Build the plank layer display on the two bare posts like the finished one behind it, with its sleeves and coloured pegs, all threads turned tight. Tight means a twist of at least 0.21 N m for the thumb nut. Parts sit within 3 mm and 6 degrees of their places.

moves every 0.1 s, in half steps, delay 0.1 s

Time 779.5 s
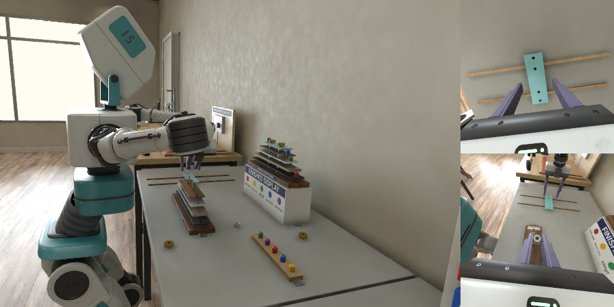C511 R462573549477565573595500530021e475524424 L451604652500600501595499532079e376533655

R491518505502498501500
hold
hold
hold
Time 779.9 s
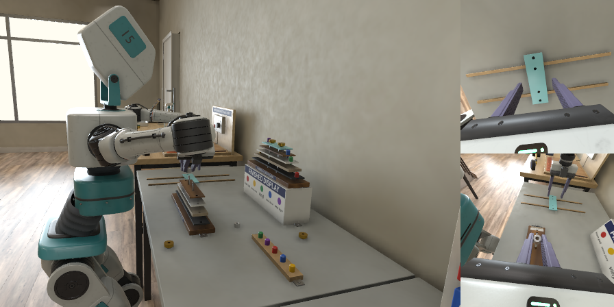C511 R460576550475564573595500532021e477524427 L451604652500600501595500532079e376533655

R501508498
R501516498
R501524498
R500526500
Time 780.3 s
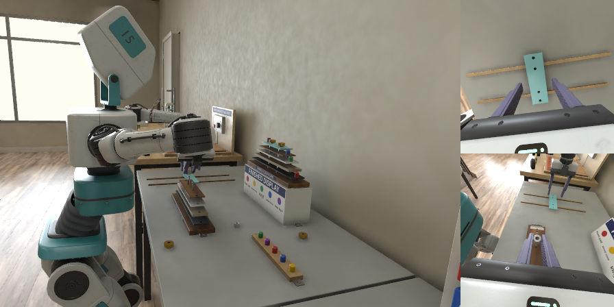C511 R461579550475564573595500532021e477525427 L451604652500600501595500532079e375533655

R500516500
R500506500
hold
hold
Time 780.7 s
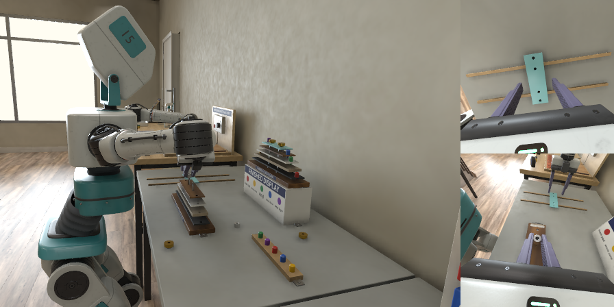C511 R461582550475564573595500532021e478526427 L451604652500600501595499532079e375533655

R500524500
R500546500
R500536500
R501518498500500500519
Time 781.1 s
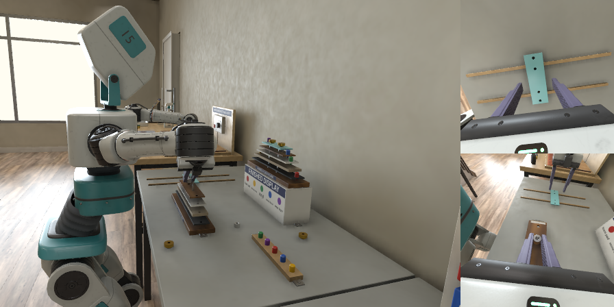C511 R461588550475564573595500532021e479528428 L451604652500600501595500532079e375533655

hold
R500502500
hold
R500494500
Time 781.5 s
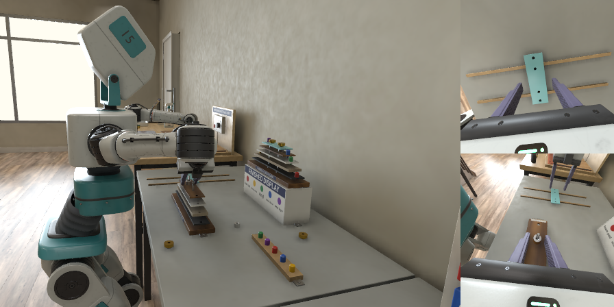C511 R460589550475564573595500532040e479529428 L451604652500600501595499532079e375533655

R503472499
R507452499498500499500e492478493
R522458494493498497500e495474502
R539476488485496494505
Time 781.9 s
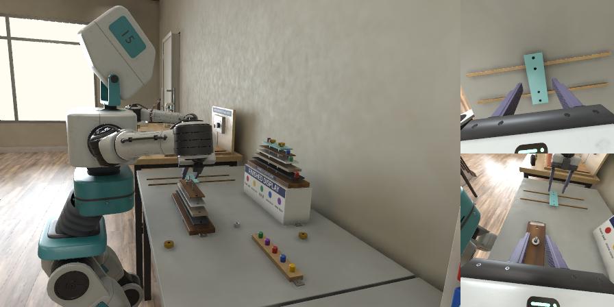C511 R462582550475565572595500532040e478527427 L451604652500600501595500532079e375533655

R562494480478492491500
R578506471470490488500
R581516464468490487500
R579520458467490487500
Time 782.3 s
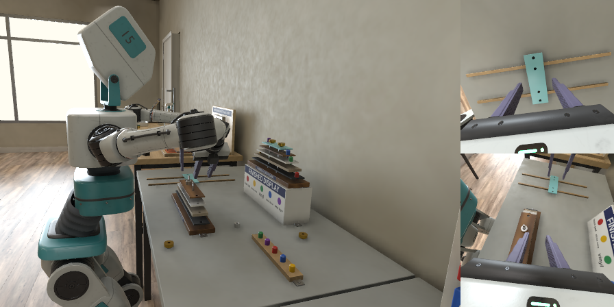C511 R476582544477579557592500538045e479523431 L451604652500600501595499532079e375533655

R575526452467490485500
R570530448468490483500e508478529
R564534442468490483500e505480526
R561538438470490484500e504486521
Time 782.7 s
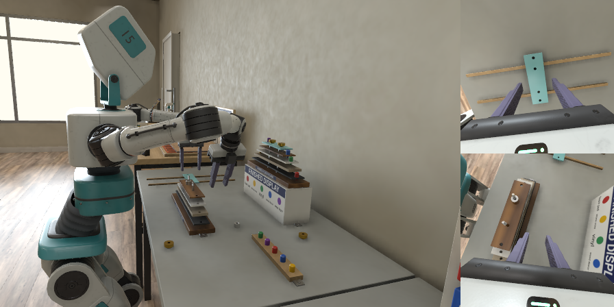C511 R492587533482592534589500546045e482519438 L451604652500600501595499532079e375533655

R555544432470490484500
R550546429471490482500
R545546430471492482500
R539544436474492483500
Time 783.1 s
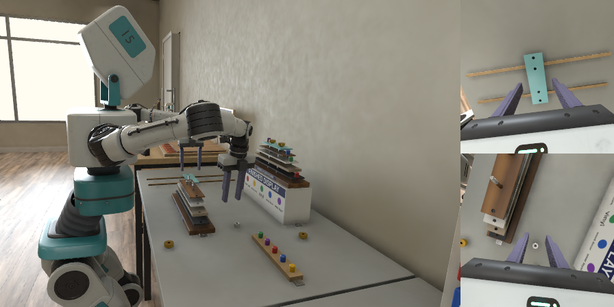C511 R504597518493599511585500553045e483517441 L451604652500600501595499532079e375533655

R525542458483494489500
R513538479491498494500
R506522491497500497500
hold
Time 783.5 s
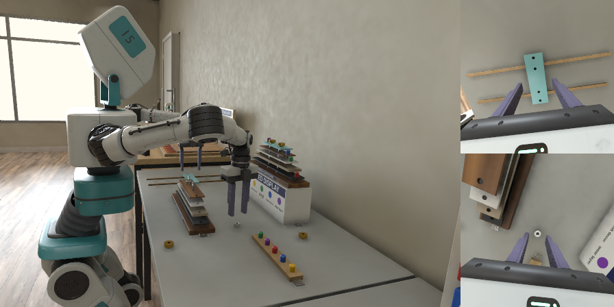C511 R509606510499600500583501555045e484519442 L451604652500600501595500532079e375533655

hold
R499500502
hold
hold
R501522503e503502508
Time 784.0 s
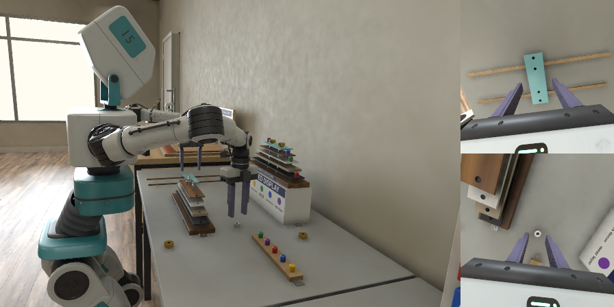C511 R509606510500600500583500555045e484519442 L451604652500600501595500532079e375533655

R500544504
R501546503
R499538502
R500526500
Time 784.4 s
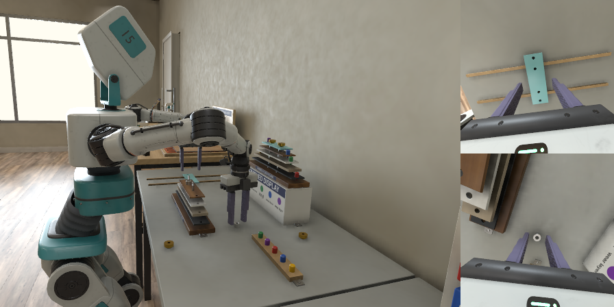C511 R509614511500600500583500555045e485521444 L451604652500600501595500532079e375533655

R500516500
hold
hold
R500500500500500500460
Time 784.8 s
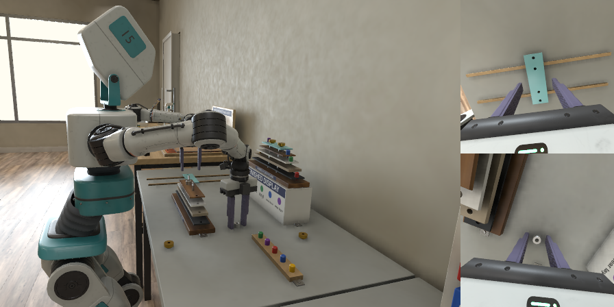C511 R509617511500600500583500555045e486523445 L451604652500600501595499532079e375533655

R500500500500500500460
R500500500500500500460
hold
R500500500500500500474
hold
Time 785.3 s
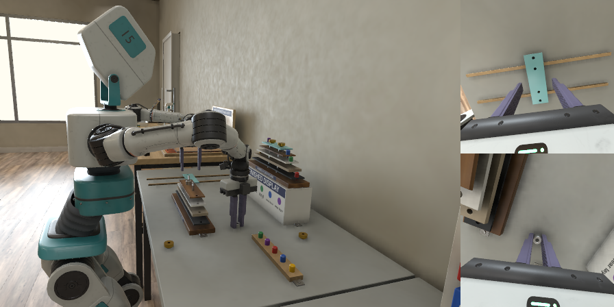C511 R509617511500600500583500555021e486523445 L451604652500600501595500532079e375533655

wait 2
R500470500
R498438499
R496414500
R492404503e483458493
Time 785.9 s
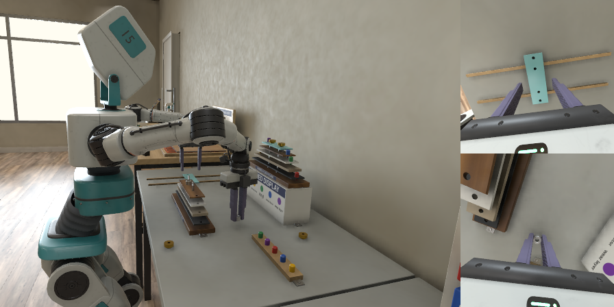C511 R509608511500600500583500555021e485521443 L451604652500600501595500532079e376533655

R478404511e483454500
R463412517e485458505
R447424526
R433438533
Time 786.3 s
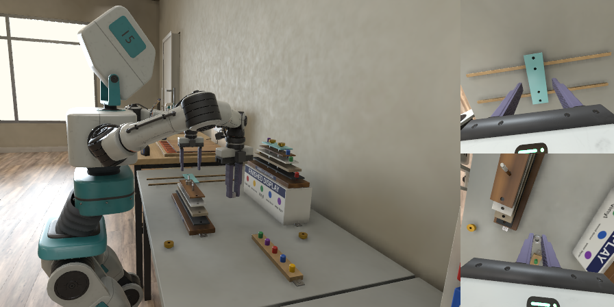C511 R503588513500600500583500555021e481512442 L451604652500600501595500532079e376533655

R421456537
R413468541
R410476542e490466535
R413478541e489464539
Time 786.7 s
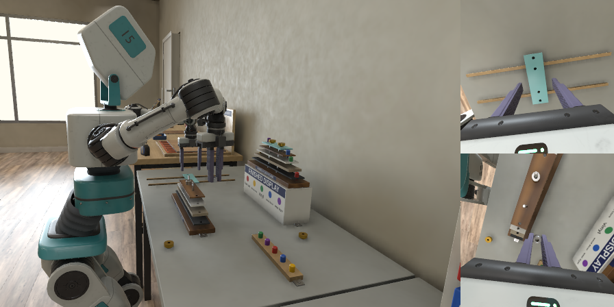C511 R485578522501600500583500555021e479504447 L451604652500600501595500532079e376533655

R421482537
R434490532
R458508520
R478524511
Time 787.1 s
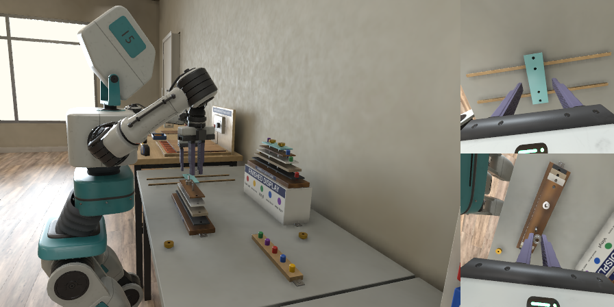C511 R469575529501600500583500555021e477497455 L451604652500600501595499532079e376533655

R492520503
hold
hold
R502508501
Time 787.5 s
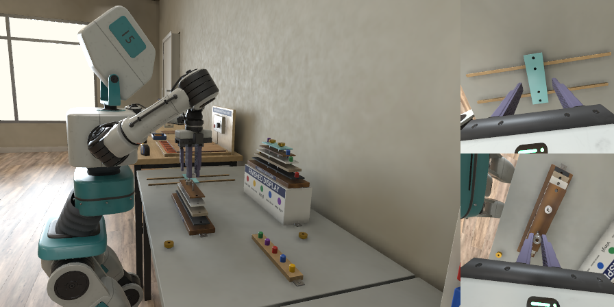C511 R467579530500600500583500555021e477498457 L451604652500600501595499532079e376533655

R501518503
R499524502
R500526500
R500516500
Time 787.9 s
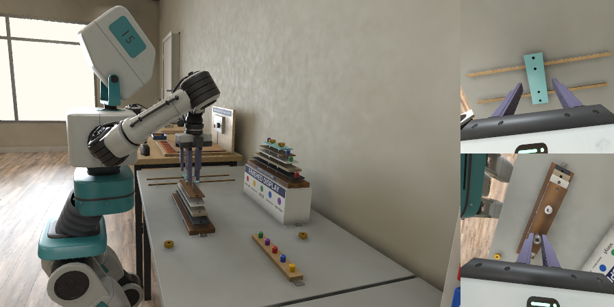C511 R467583531500600500583500555021e478499458 L451604652500600501595500532079e375533655

hold
R500500500
hold
R500504500 L500504500
R500524500e502502505 L501522496
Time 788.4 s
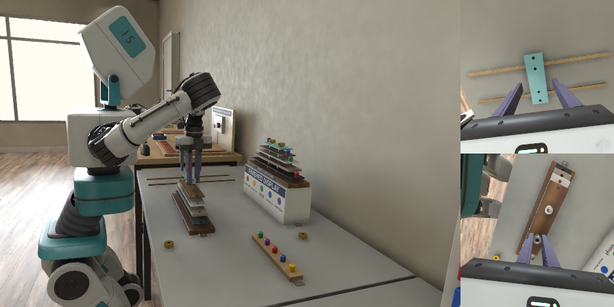C511 R467584531500600500583500555021e479500458 L451604652500600501595499532079e375533655

R500544500 L500542494
R500536500 L500548496
R500518500 L501540498
R500506500 L501526498
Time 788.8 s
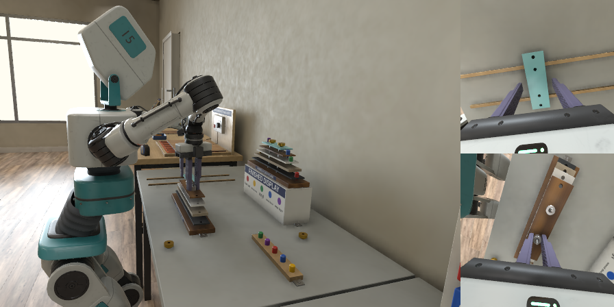C511 R467591531500600500583500555021e480501460 L451613651500600501595500532079e376535656

L500514500
L499506502
hold
hold
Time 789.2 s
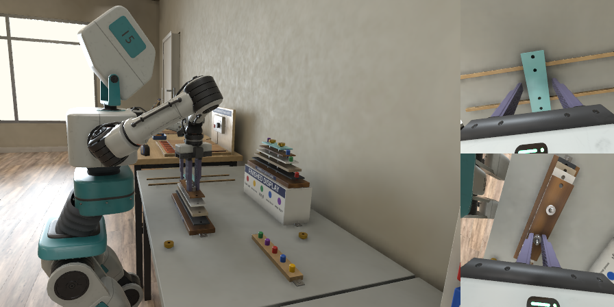C511 R467591531500600500583500555021e480502460 L451616651500600501595500532079e376536656

R500500500500500500519 L500500500500500500460
L500500500500500500460
L500500500500500500460
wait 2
L500500500500500500460
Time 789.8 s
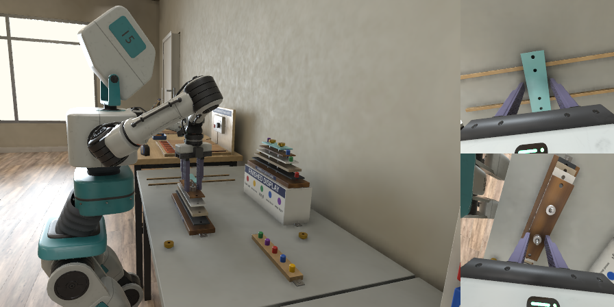C511 R467591530500600500583500555040e480502460 L451616651500600501595500532058e376537656

L500500500500500500490
L500500500500500500490
L500500500500500500490
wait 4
R503468499 L501466498
R510440496500498500500 L501432492
R531440487498494499500 L503410475e506466496
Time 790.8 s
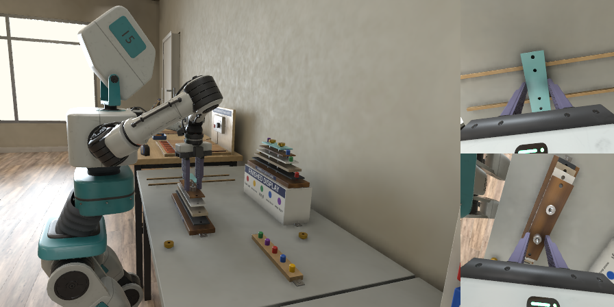C511 R468589531500600500583500555040e480501459 L451613651500600501595500532055e376536656

R556460477496490499513 L506408457e509464495
R582490468495488496500 L508420436499500502500e518466492
R595514462495486496500 L509438418
R600524460495486496500e510526476 L513458404
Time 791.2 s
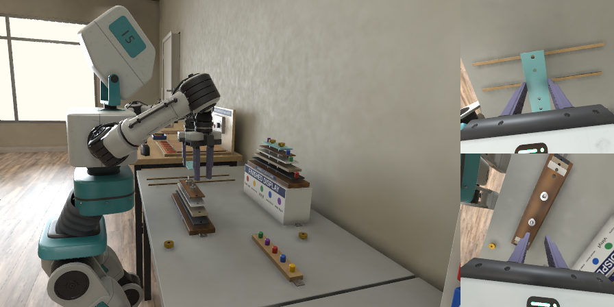C511 R479580526501600498579500561040e479501453 L452594642500600501595499532055e378528655

R600526460495484496500e507522481 L514472396
R599526462494484493500 L513480393
R599526462494486493500 L513484393
R599526462496486494500 L513484393
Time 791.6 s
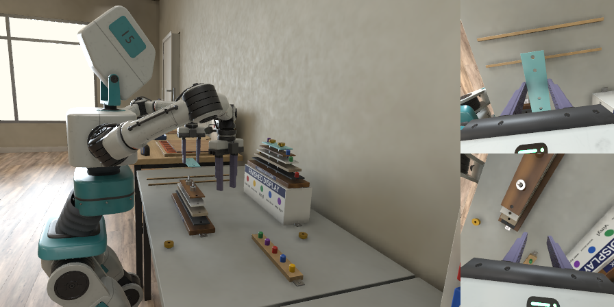C511 R501586517504600495572500570053e481508448 L455587620500600501595500532055e387523651

R601526463496484494500 L513484391e558474469
R601524463496484494500 L513484391e561470462
R599524462497484492500 L513484393e563474456
R599526462497484492500 L513484393e562476452
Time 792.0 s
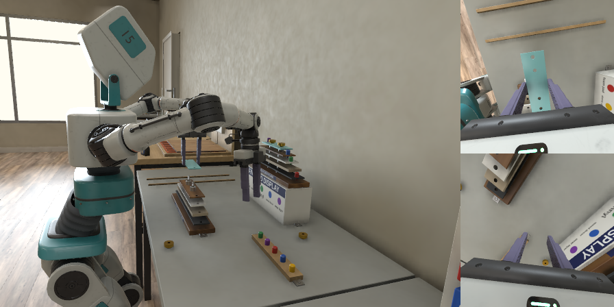C511 R524591508508599492563501578053e484514448 L457583596500600501595500532055e400517644

R601524463496484494500 L513484393e563478445
R602524465497484492500 L513484393e561478438
R600524467497486492500 L514484394e557476432
R595524467499486493500 L513484393
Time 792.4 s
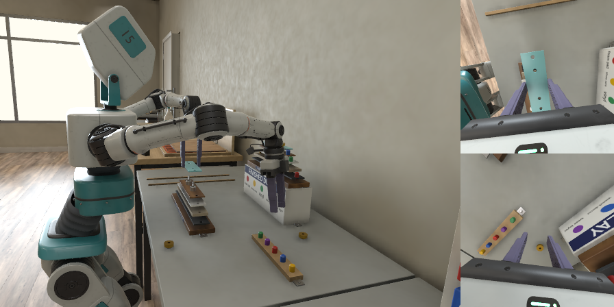C511 R546597500513599491553501585053e487520451 L460580572500600501595500532055e415512631

R587524470499486493500 L514484396
R562530480498490495500 L511484401
R535532493500494496500 L511490412
R515520500 L507508440
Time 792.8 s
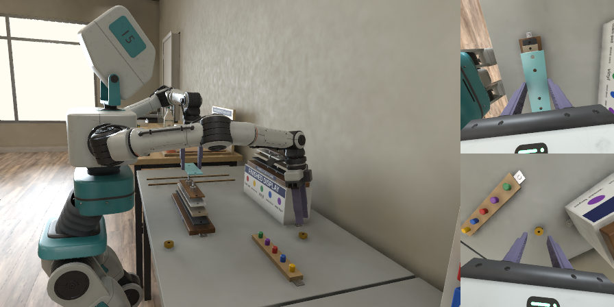C511 R564603493517598490545501589053e490527459 L463576549499600501595500532055e426508614

L504524469
L502520490
hold
L500500500
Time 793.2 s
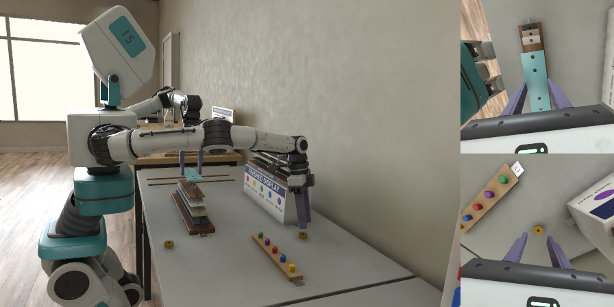C511 R566606493518598491544500590053e490529459 L464579540500600501595500532055e430509606

R500500500
L500502500
L499508502
L499514502
L499522502
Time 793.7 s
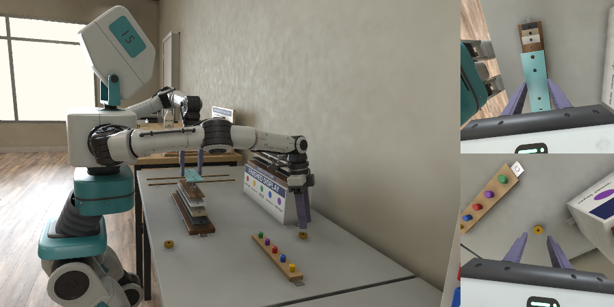C511 R566606492518598491544500590053e490529459 L464580540500600501595500532055e431509607

L500524500
L500516500
hold
hold
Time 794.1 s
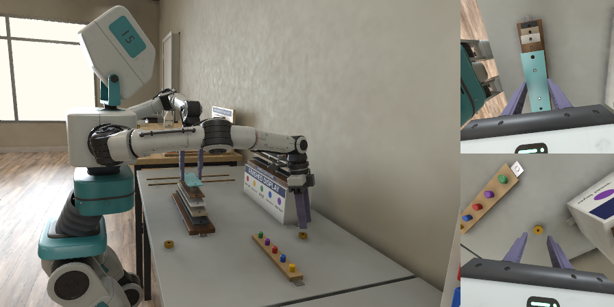C511 R566606492518598491544500590053e490529459 L464584540500600501595500532055e431511607

hold
L499502497511500494500
L499506497519500490500
L499510497514500493500
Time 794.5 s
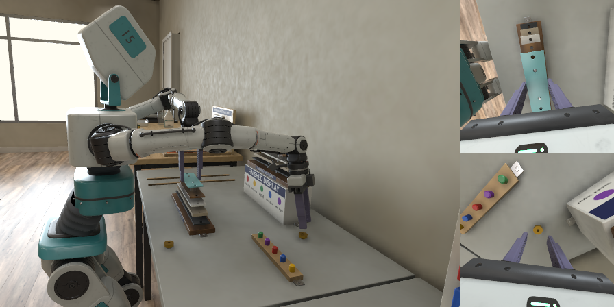C511 R566606493518598491544500590053e490529459 L464585540503600506595495532055e431510605

L499512497
L498512499491500496500
L498508499484500498500e488506536
L499506502484500507500
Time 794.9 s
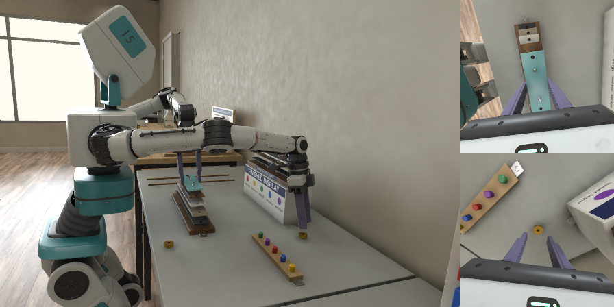C511 R566606492518598491544500590053e490529459 L464587540507600506595491531055e432509604

L500504500492500514500
L500504500496500509500
hold
L500502500500500500500
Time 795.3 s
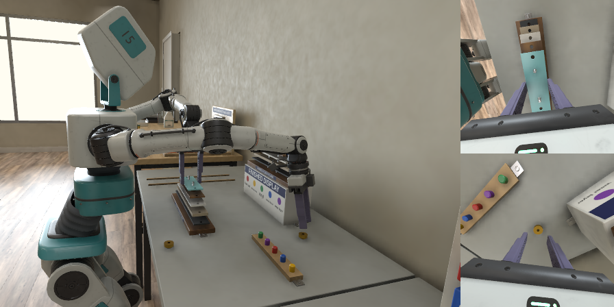C511 R566605492518598491544500590053e490529459 L464588540500600501595500532055e431512607

hold
hold
R499522502
R499544504
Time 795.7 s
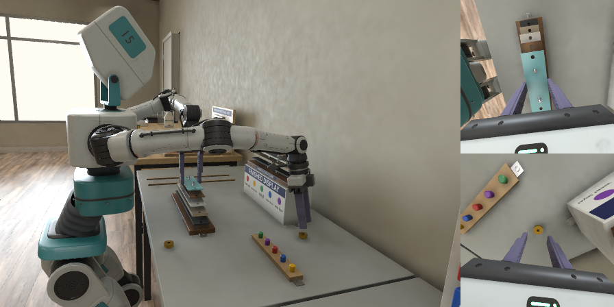C511 R566606493519598491544500590053e490529459 L464588540500600501595500532055e431512607

R501548503
R500540500
R500526500
R500514500
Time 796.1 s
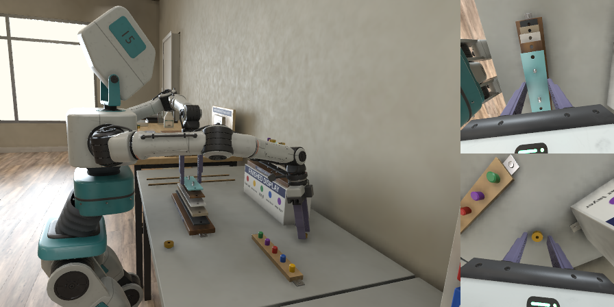C511 R565616493518598491544500590053e491533460 L464588540500600501595500532055e431512607

R502506501
R500502500
hold
R500498500500500500460 L500502500500500500519
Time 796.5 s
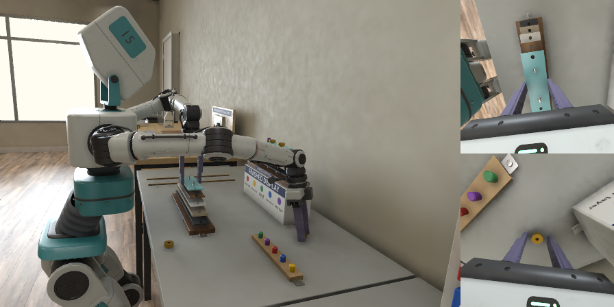C511 R566617493518598491544500590053e491534460 L464588540500600501595500532055e431512607

R500500500500500500460
R500500500500500500460
hold
R500500500500500500466
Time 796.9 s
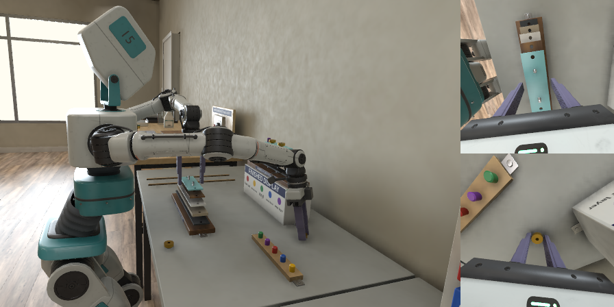C511 R565617493518598491544500590029e491534460 L464588540500600501595500532074e432512607

hold
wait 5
R497470501 L501474509
R491440505500498500500 L500452522
R472426517500490500500e489448478 L495458550
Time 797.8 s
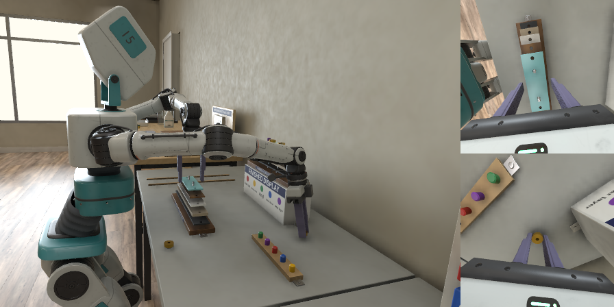C511 R565613493519598491544500590029e491533460 L464584541500600501595500532074e431511608

R450434528500482500500 L493478577500500500540
R431448537499476502500 L493488594499500502540
R420464544499470502500 L493494603499500502540
R414474548499468502500 L493496605500500500540
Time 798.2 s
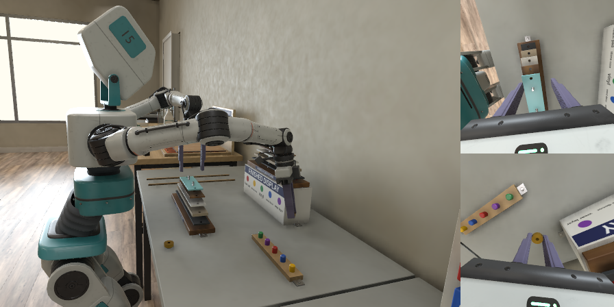C511 R553599500520598494530500595029e488522453 L463579559500600500595500532074e423510620

R412476549499468502500 L493496605502500501540
R412474549499468502500 L493496605502500501527e443508557
R412476549501468503500 L493496605
R412476549501468503500 L493496605
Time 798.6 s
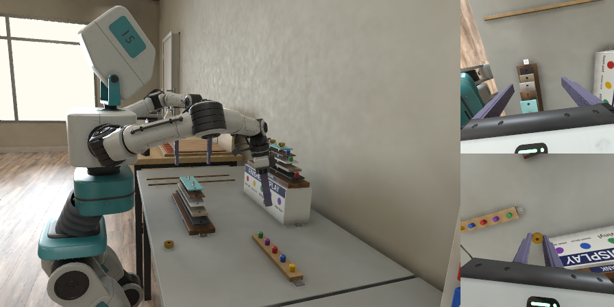C511 R534594511521598498505500600029e484517447 L461578582500600500595500532128e411513635

R413476549499468502500 L493496603
R413476549499468502500e493476508 L494494605
R412476549502470501500e492474510 L494494605
R412474549502470501500 L493496603
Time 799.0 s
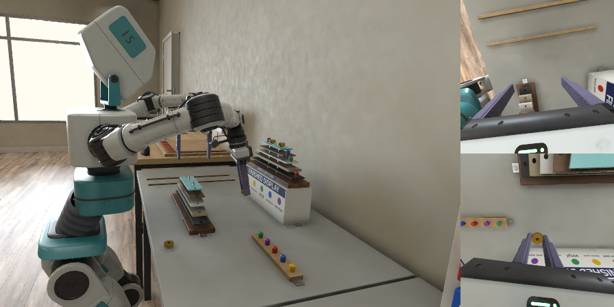C511 R514588521521598504481501598029e483512447 L460577606500600499595500532128e398517645

R412474547499468502500 L494496597
R414476548499468502500 L494498579
R412476549499468502500 L496498559e477502508
R412476549499468502500 L498498532
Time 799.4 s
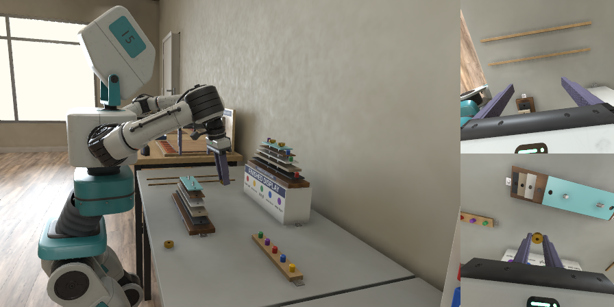C511 R495583532519598508458501591029e482508451 L458577625500600499595500532128e389521650

R412476547502468501500e493474538
R412476547502468501500e490472541
R412476547501470503500e491476548
R420478544499472502500e492482546
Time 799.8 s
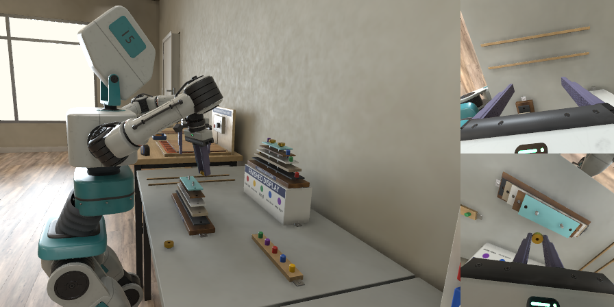C511 R475577543517598513437501577029e480502460 L458576628500600500595500532128e387520650

R431486537500474500500e494486543
R454506525502482501500e498496532
R478522513501492503500e503504519
R492518503
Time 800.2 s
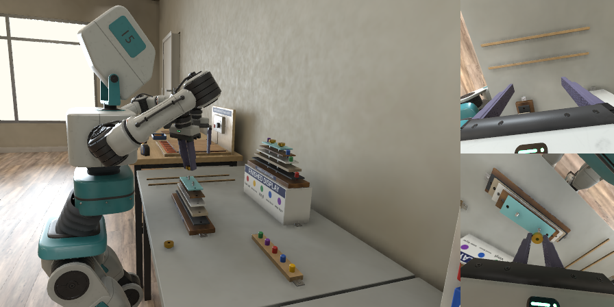C511 R462576550514598515425501566029e479498470 L458576628500600500595500532128e388520650

hold
R500500500
hold
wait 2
R500506500
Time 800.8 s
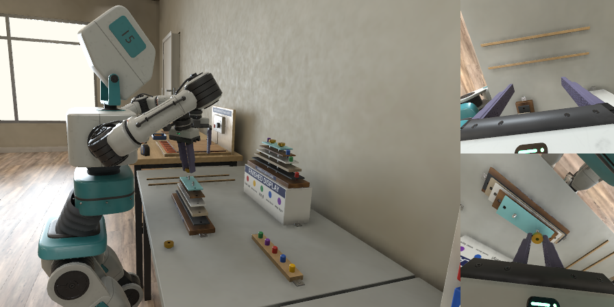C511 R461578550513598515425500566029e479499471 L458576628500600500595500532128e387520650

R500516500
R500526500
R500528500
R500518500
